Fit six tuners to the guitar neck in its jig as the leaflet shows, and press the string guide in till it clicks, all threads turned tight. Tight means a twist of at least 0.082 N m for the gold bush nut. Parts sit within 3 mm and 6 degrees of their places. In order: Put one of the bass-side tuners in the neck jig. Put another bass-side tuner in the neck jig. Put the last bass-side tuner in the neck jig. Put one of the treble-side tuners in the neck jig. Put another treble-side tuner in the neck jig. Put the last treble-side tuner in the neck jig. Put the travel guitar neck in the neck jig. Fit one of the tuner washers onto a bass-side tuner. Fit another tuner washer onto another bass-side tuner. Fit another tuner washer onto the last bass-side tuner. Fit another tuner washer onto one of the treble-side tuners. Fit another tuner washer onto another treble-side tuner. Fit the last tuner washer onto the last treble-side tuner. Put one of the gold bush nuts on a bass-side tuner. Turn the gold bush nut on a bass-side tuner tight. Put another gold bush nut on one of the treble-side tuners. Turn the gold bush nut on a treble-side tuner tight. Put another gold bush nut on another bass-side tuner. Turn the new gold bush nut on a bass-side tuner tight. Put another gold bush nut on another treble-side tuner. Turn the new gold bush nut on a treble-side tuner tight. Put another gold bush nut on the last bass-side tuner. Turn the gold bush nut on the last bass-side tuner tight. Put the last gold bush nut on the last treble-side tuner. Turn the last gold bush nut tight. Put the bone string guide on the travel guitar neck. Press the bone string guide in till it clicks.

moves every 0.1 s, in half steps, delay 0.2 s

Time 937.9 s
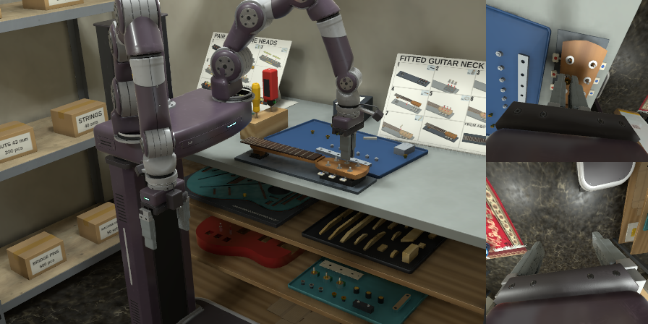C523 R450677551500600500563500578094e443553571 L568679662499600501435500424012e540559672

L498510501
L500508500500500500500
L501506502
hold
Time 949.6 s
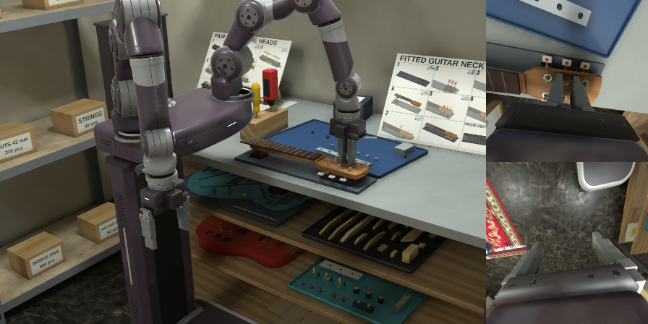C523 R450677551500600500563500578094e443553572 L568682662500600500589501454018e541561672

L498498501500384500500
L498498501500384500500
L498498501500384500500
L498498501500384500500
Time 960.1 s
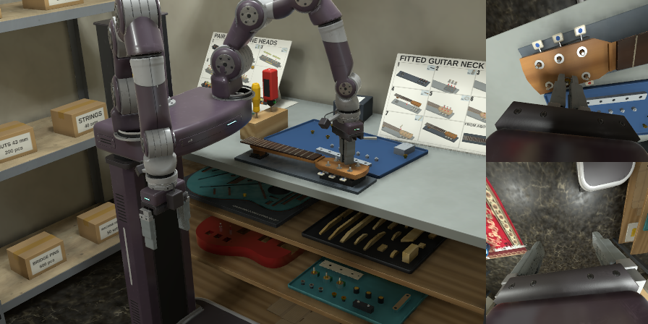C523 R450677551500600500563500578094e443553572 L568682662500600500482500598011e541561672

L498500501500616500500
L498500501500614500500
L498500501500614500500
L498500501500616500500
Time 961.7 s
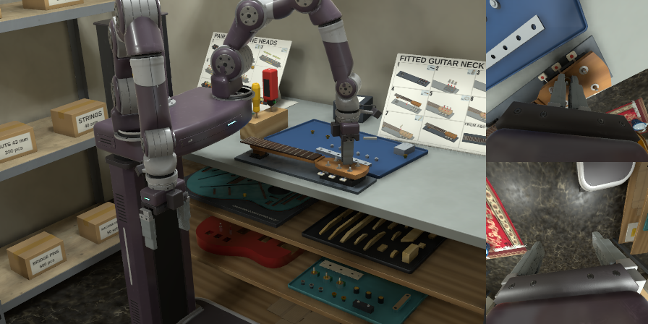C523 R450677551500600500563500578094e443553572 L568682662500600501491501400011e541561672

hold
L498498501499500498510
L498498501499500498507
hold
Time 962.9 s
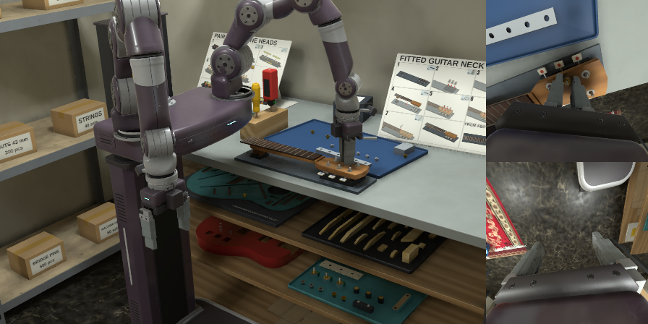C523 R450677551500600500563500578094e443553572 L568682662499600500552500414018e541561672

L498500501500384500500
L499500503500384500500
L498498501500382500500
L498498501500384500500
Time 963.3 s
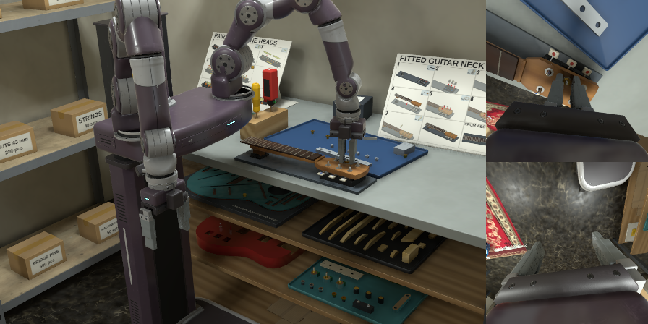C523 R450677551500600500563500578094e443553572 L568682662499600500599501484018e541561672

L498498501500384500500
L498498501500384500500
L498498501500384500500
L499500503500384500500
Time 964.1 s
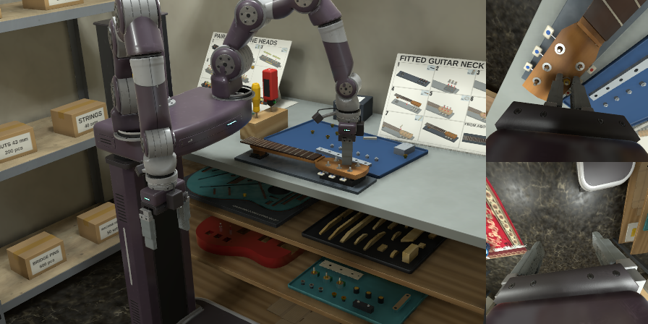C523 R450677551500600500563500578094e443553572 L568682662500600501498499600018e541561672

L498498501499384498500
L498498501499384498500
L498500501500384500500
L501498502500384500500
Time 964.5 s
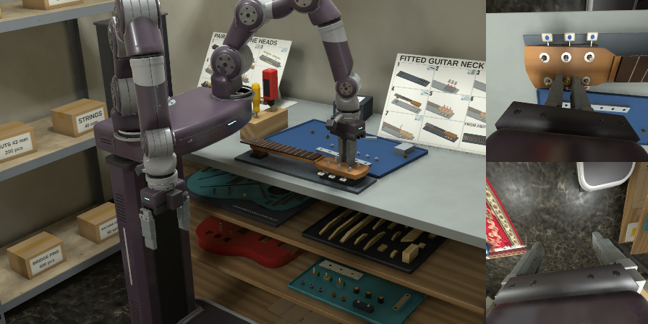C523 R450677551500600500563500578094e443553572 L568682662500600501422499563018e541561672

L498498501499384498500
L498498501499392498500
L498500501500432500500
L498500501500476500500
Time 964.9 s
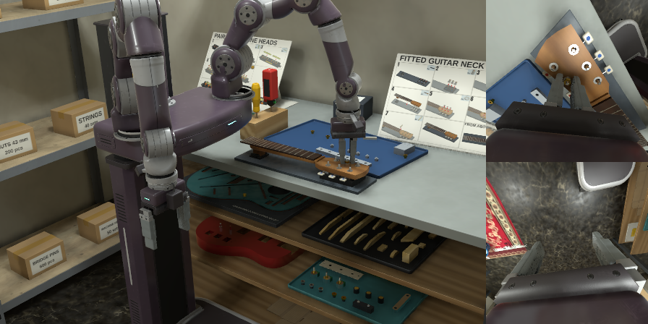C523 R450677551500600500563500578094e443553572 L568682662500600500402500481018e541561672

L498498501
hold
L499498503500500500489
hold
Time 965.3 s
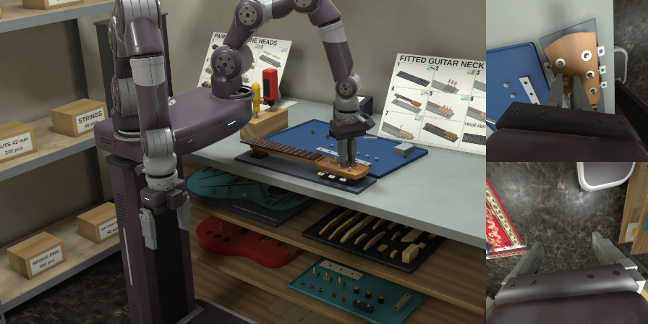C523 R450677551500600500563500578094e443553572 L568682662500600501408500462018e541561672

hold
hold
L498498501500510500500
L498500501500550500500
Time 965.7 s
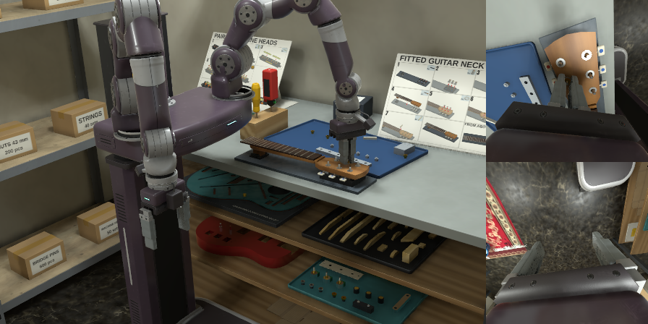C523 R450677551500600500563500578094e443553572 L568682662499600501408500462011e541561672

L498500501500592500500
L498500501500610500500
L498500501500614500500
L498500501500616500500
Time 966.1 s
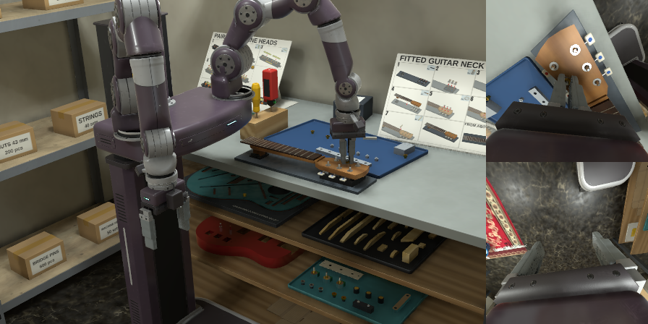C523 R450677551500600500563500578094e443553572 L568682662500600501402500518011e541561672

L498500501501616502500
L498500501501614502500
L498500501501616502500
L498500501500616500500
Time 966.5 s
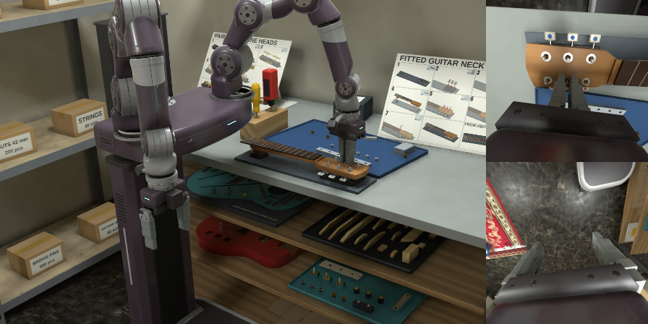C523 R450677551500600500563500578094e443553572 L568682662500600501450499587011e541561672

L498500501500616500500
L498500501501616502500
L498500501501616502500
L498500501500616500500
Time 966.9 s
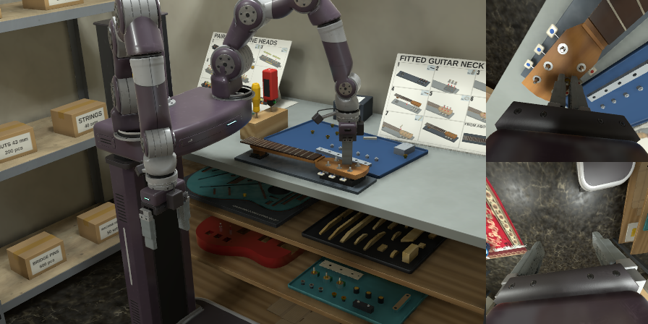C523 R450677551500600500563500578094e443553572 L568682662500600500534500594011e541561672

L498500501500616500500
L498500501500616500500
L499500503500616500500
L499500503500616500500
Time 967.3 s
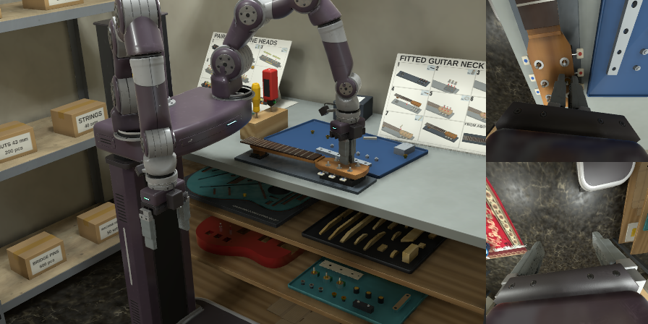C523 R450677551500600500563500578094e443553572 L568682662499600500594501534011e541562672

L498500501502616499500
L498500501502616499500
L499500503500614500500
L499500503500614500500
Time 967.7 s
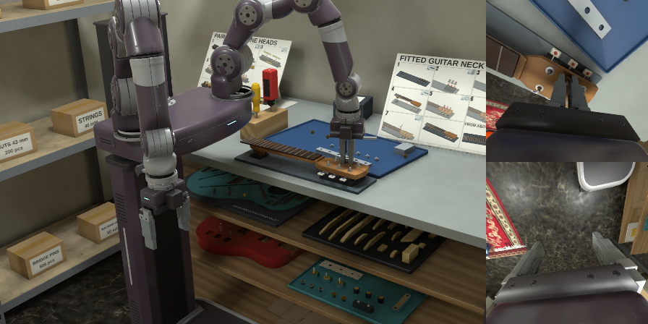C523 R450677551500600500563500578094e443553572 L568682662500600501586501450011e541562672

L498500501500608500500
L498500501500568500500
L498500501500526500500
hold
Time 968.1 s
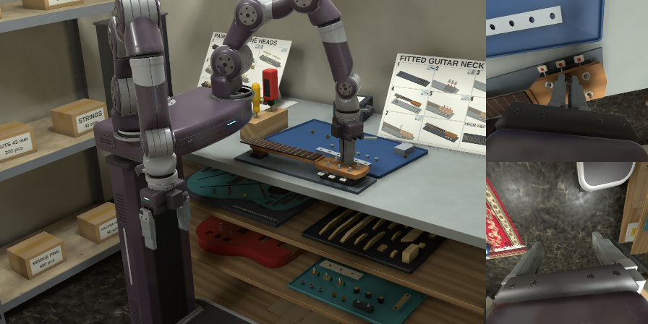C523 R450677551500600500563500578094e443553572 L568682662499600501532501405011e541562672

hold
L499498503500524500500
L499498503500548500500
L498500501500556500500
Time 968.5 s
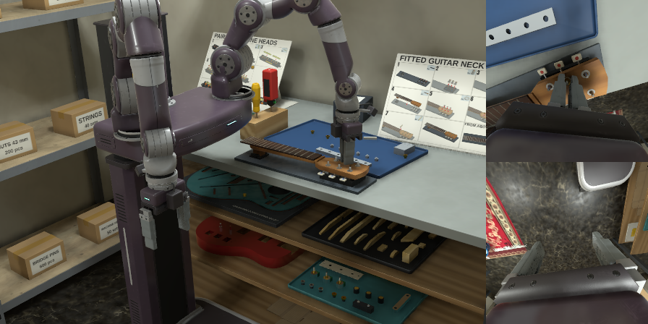C523 R450677551500600500563500578094e443553572 L568682662500600501523501403011e541561672

L500498500500554500500
L500498500500534500500
hold
hold
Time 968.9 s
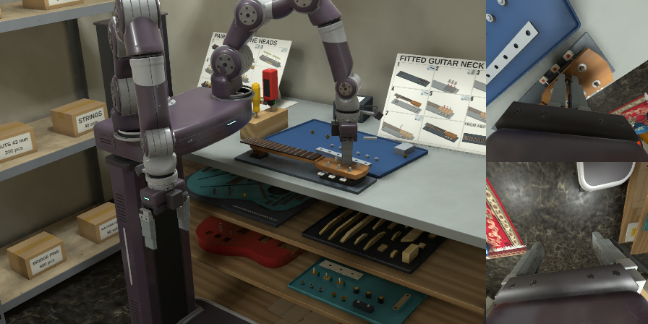C523 R450677551500600500563500578094e443553572 L568683662499600501487501401011e541562672

L498498501500500500510
L498498501500500500507
hold
hold
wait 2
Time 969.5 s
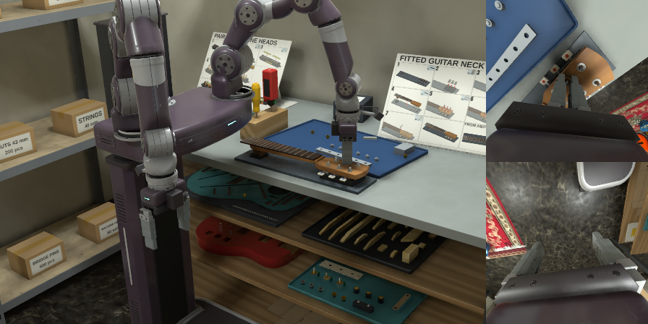C523 R450677551500600500563500578094e443553572 L568682662499600501487501401017e541561672

L499500503499494498500
L499498503499456498500
L498498501498416501500
L498498501498400501500
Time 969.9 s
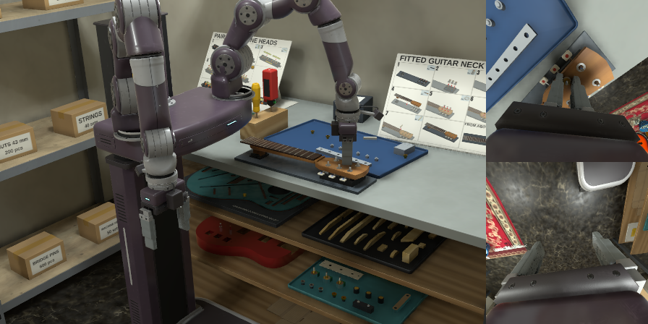C523 R450677551500600500563500578094e443553572 L568683662500600501493501400018e541561672

L498498501500398500500
L498498501500396500500
L498498501500396500500
L501498502500396500500
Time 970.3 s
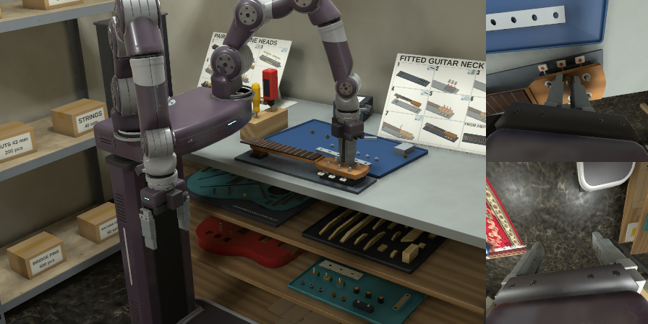C523 R450677551500600500563500578094e443553572 L568682662499600500562500422018e541561672

L500500500500394500500
L498500501500396500500
L498498501500396500500
L498498501500396500500
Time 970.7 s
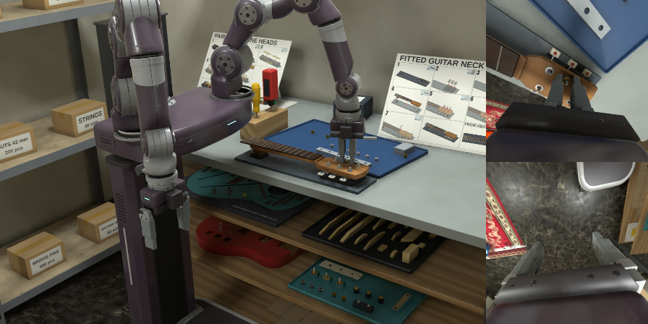C523 R450677551500600500563500578094e443553572 L568682662499600500599501489018e541562672

L498498501500396500500
L499498503500396500500
L499498503499396498500
L498500501499396498500
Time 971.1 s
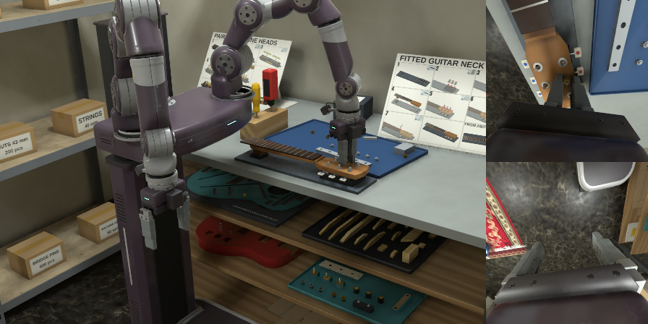C523 R450677551500600500563500578094e443553572 L568682662499600501578500562018e541561672

L498498501500402500500
L500498500500440500500
L500498500500480500500
hold
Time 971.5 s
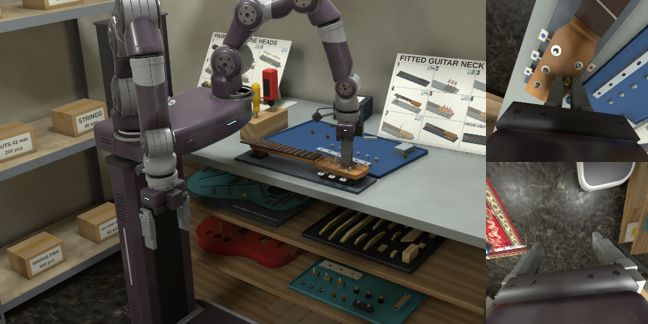C523 R450677551500600500563500578094e443553572 L568682662500600501517499599018e541562672

hold
L498498501497500499489
hold
L499500503500500500500
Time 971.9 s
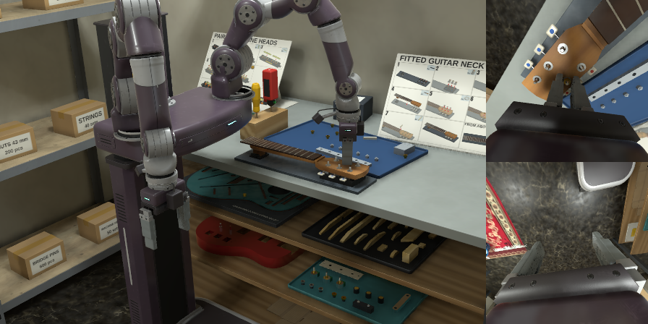C523 R450677551500600500563500578094e443553572 L568682662499600501514499599016e541561672

hold
L498500501500506500500
L498500501500538500500
L498500501500574500500
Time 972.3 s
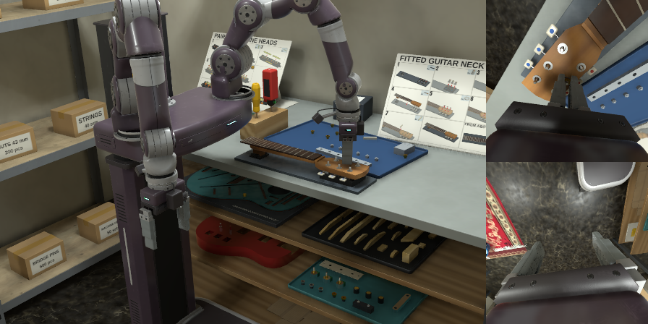C523 R450677551500600500563500578094e443553572 L568682662500600500514500599011e541562672

L498500501500590500500
L498500501500586500500
L498500501500554500500
hold
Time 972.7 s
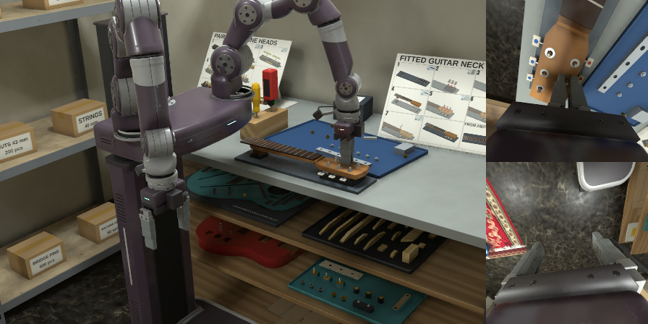C523 R450677551500600500563500578094e443553572 L568682662500600500562500578011e541562673

hold
hold
L499500503500538500500
L499500503500578500500
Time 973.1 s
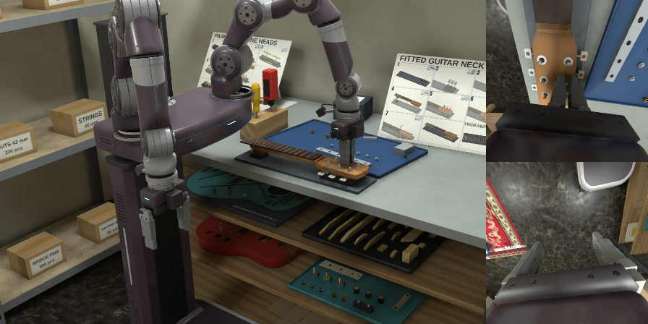C523 R450677551500600500563500578094e443553572 L568682662500600500574500567011e541562672

L498500501502592499500
L498500501502586499500
L498500501500554500500
hold
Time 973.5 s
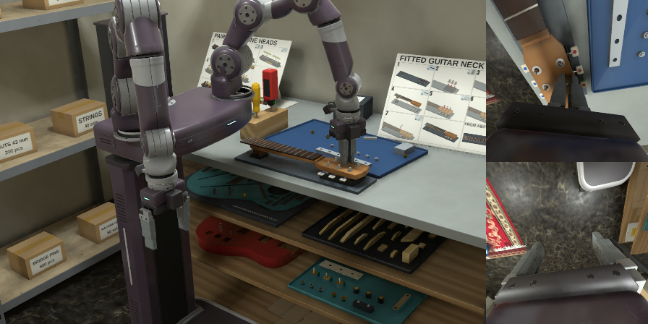C523 R450677551500600500563500578094e443553572 L568682662500600501598500520011e541562672

L499500503500502500500
hold
L498500501500506500500
L498500501500538500500
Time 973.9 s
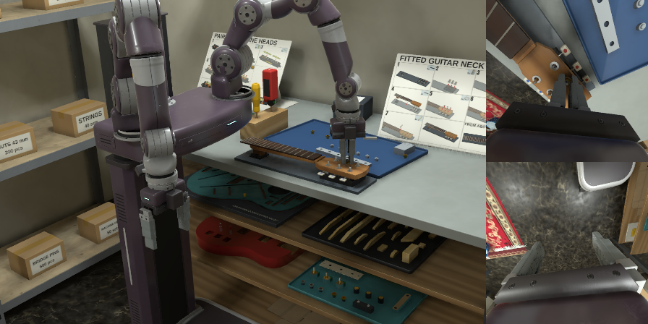C523 R450677551500600500563500578094e443553572 L568682662499600500600501504011e541562672

L498500501500574500500
L498500501500590500500
L498500501500586500500
L498500501500554500500
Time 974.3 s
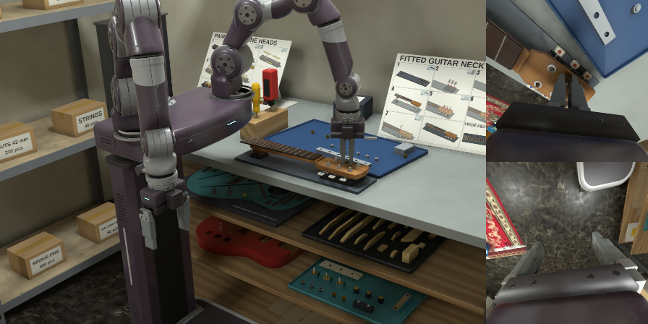C523 R450677551500600500563500578094e443553572 L568682662499600500594501467011e541562672

hold
hold
hold
L499500503500538500500
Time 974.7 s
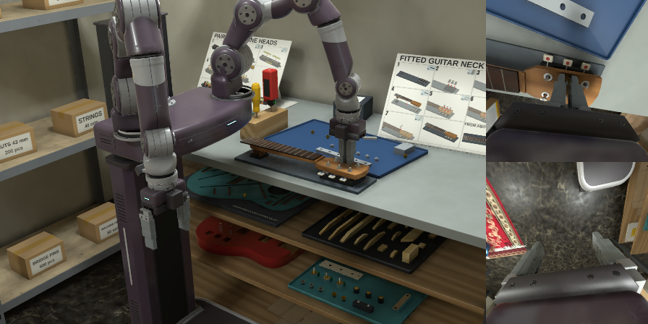C523 R450677551500600500563500578094e443553572 L568682662500600500579501439011e541562672

L499500503500578500500
L498500501500592500500
L498500501500584500500
L498500501500554500500
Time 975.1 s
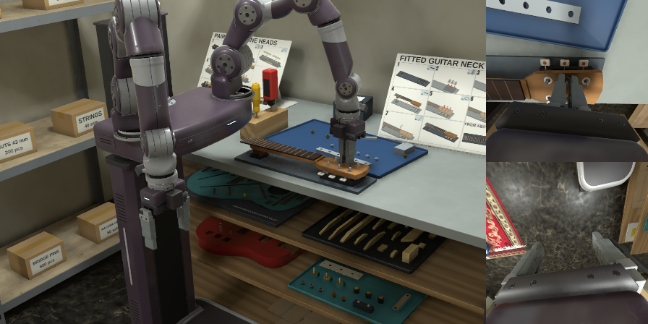C523 R450677551500600500563500578094e443553572 L568682662499600500551501414011e541562672

hold
hold
hold
L498500501500500500510
